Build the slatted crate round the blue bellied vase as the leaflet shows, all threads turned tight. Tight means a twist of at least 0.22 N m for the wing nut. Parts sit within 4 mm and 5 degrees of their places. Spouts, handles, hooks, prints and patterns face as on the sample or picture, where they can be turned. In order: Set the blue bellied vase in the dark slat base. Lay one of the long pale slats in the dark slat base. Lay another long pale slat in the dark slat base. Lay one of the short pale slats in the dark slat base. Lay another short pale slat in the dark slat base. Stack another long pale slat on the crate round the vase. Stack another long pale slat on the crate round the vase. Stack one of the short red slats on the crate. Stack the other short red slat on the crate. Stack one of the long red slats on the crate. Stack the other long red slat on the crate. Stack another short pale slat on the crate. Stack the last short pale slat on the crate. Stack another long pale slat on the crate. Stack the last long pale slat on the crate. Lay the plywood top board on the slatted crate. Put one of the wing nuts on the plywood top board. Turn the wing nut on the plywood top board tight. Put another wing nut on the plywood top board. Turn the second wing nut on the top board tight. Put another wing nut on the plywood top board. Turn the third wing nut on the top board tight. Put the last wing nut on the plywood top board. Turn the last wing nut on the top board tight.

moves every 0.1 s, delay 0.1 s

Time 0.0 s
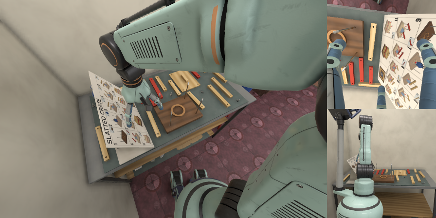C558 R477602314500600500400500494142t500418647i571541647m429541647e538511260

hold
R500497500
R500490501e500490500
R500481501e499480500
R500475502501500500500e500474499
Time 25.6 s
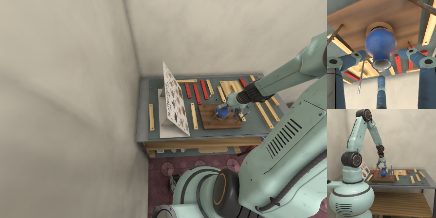C558 R595645347505594535429479568072t500458646i539523647m461522646e568516281

R495468494499498500500
R487461490499496500500
R479455483498495500500
R472454477497495500500
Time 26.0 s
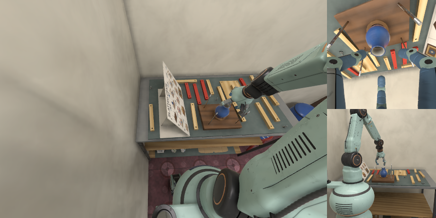C558 R591630343504594534426480565072t500458646i539523647m461522646e562510269

R467458474497495501500
R463463472497494501500
R459466471497493501500
R456471471497493501500
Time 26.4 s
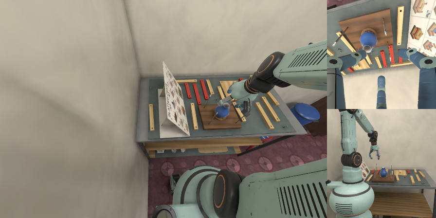C558 R576612331501595530422482559072t500458646i539523647m461522646e551505246

R452476471497493501500
R449482471497493501500
R447488472496492501500
R444493474496492501500
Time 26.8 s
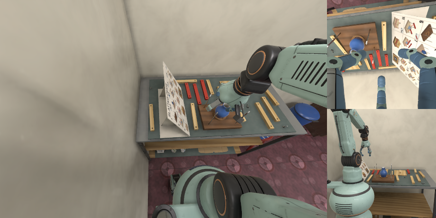C558 R555602318499596527416485552072t500458646i539523647m461522646e549507224

R443497477496492501500
R442502480496491501500
R441507483496491501500
R439511485496491501500
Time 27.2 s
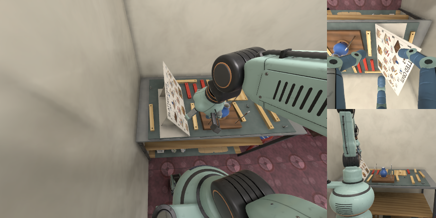C558 R531601309497598522410488542072t500458646i539523647m461522646e560508218

R439514489496491501500
R439518493496491500500
R441521498496491500500
R442526503495490500500
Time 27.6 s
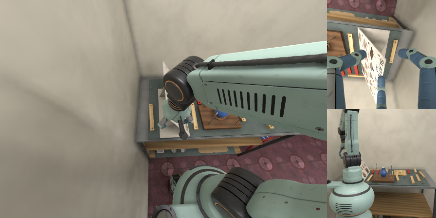C558 R506607304496599517405491531072t500458646i539523647m461522646e562506234

R446529510495489500500
R451534517496489500500
R457539524496489500500
R466542531496489500500
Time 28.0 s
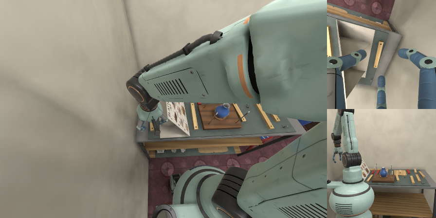C558 R484620310496599510402495517072t500458646i539523647m461522646e543507255

R476544536497490500500
R486546538497491499500
R493547540498491499500
R500548540498492499500
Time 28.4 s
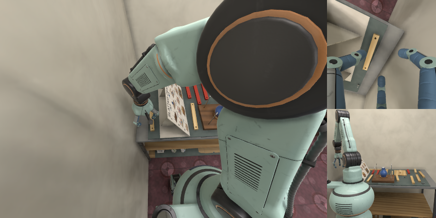C558 R475639325498600504400498503072t500458646i539523647m461522646e524516275

R505550538498493499500
R508551534499494499500
R509549527499495499500
R508544518500496500500
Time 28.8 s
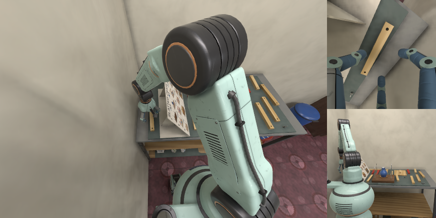C558 R477660340500600500400500493072t500458646i539523647m461522646e515531293

R505536511500497500500
R502519504
hold
R500501500
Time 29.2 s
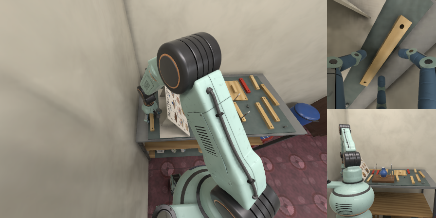C558 R479672345500600500401500489072t500458646i539523647m461522646e512541302

R500501500
hold
hold
Rt500503502i507504500m493504500
hold
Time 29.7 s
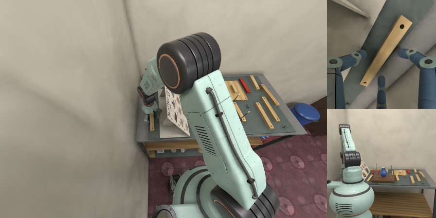C558 R479672345500600500401500489072t500458646i539523647m461522646e512541302

Rt500504502i507504500m493504500
Rt500507500i507504499m494504500
Rt500508500i505503500m495503500
Rt500508499
